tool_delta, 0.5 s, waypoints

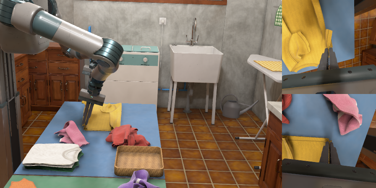R -270 653 1580, -26 96 -1, -96 -26 0, 4. L -300 598 1898, -23 97 0, -97 -23 0, 4. Base. Camera 1476, 1 30 95, 100 -3 0

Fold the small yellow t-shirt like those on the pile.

R500479493483500500496 L499448484484500500501
